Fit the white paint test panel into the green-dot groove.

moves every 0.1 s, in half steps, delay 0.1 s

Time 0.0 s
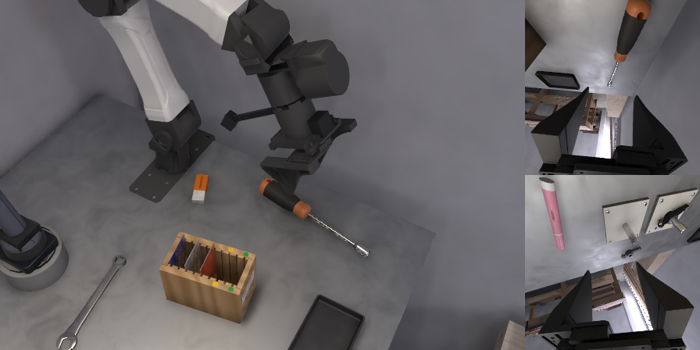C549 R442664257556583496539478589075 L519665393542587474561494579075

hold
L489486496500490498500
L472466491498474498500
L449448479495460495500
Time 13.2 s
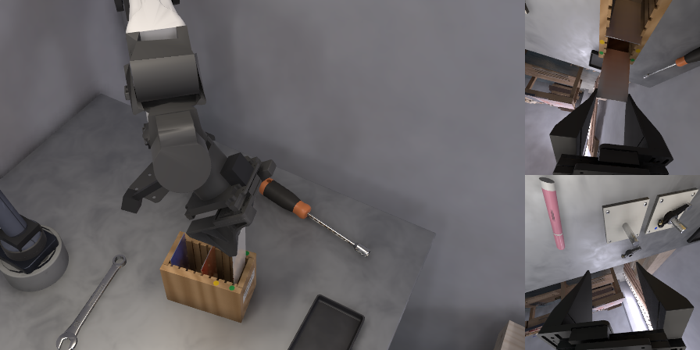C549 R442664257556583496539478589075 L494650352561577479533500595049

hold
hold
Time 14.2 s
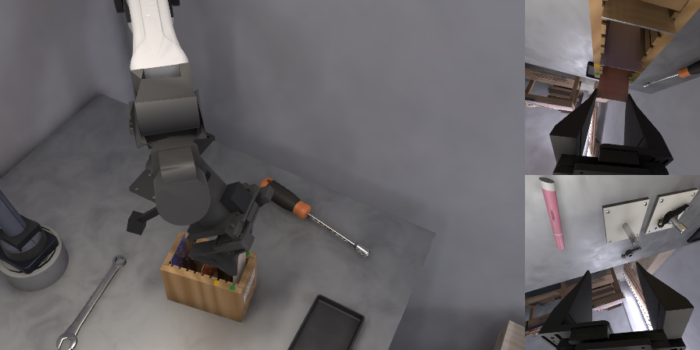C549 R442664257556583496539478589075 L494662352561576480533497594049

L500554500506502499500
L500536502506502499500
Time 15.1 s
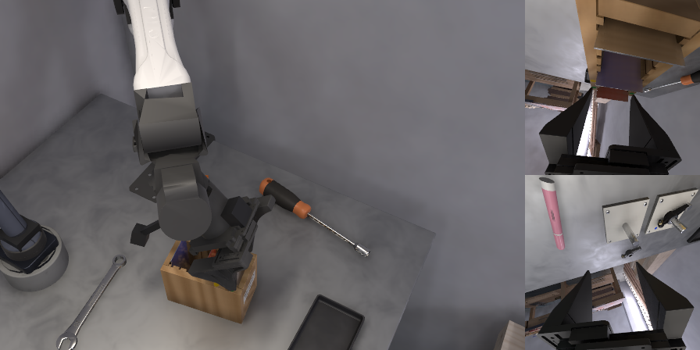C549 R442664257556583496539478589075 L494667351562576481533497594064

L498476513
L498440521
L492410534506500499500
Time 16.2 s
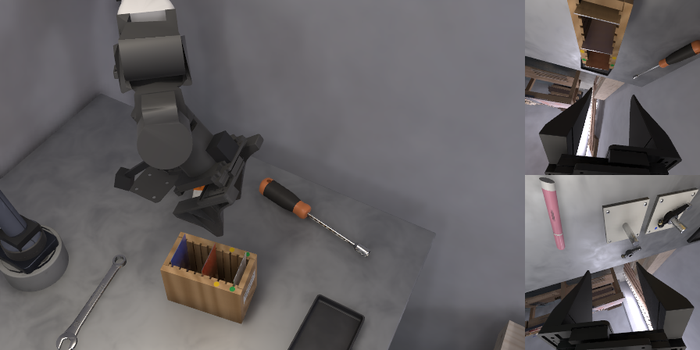C549 R442664257556583496539478589075 L489649363561576480534498594064

hold
hold
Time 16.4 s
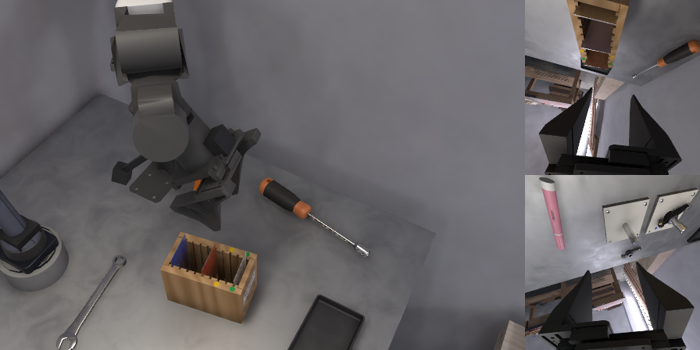C549 R442664257556583496539478589075 L489648364561576480534498594064

hold
hold
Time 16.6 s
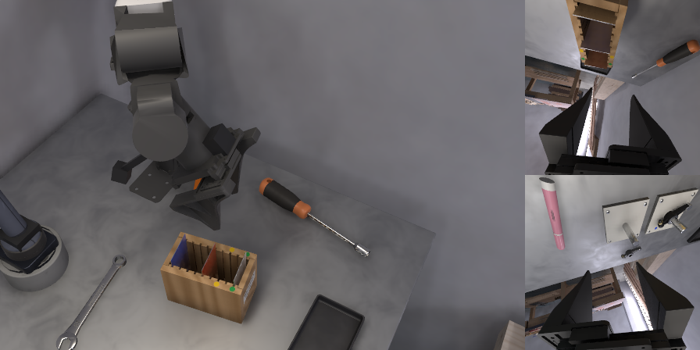C549 R442664257556583496539478589075 L489648364561576480534498594064

hold
hold
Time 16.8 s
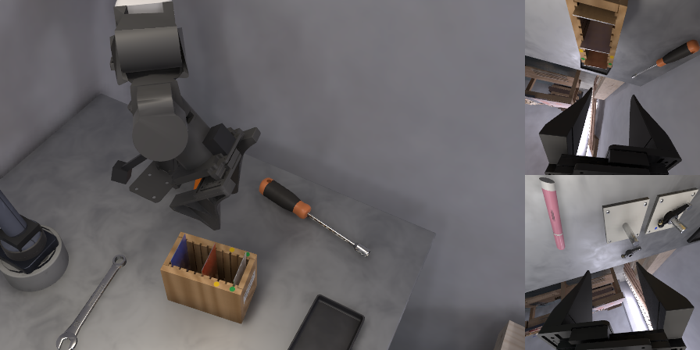C549 R442664257556583496539478589075 L489648364561576480534498594064

hold
hold
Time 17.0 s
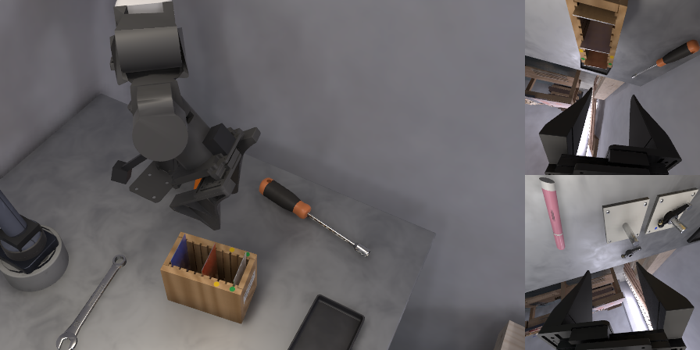C549 R442664257556583496539478589075 L489648364561576480534498594064

hold
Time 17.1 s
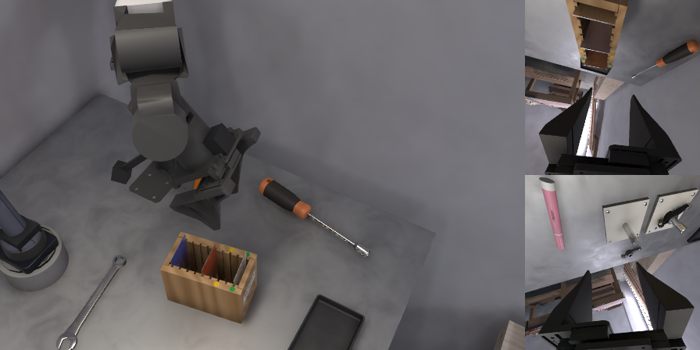C549 R442664257556583496539478589075 L489648364561576480534498594064

hold
hold
hold
hold
hold
hold
hold
hold
hold
hold
hold
hold
hold
hold
hold
hold
hold
hold
hold
hold
hold
hold
hold
hold
hold
hold
hold
hold
hold
hold
hold
hold
hold
hold
hold
hold
hold
hold
hold
hold
hold
hold
hold
hold
hold
hold
hold
hold
hold
hold
hold
hold
hold
hold
hold
hold
hold
hold
hold
hold
L502482502
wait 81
done
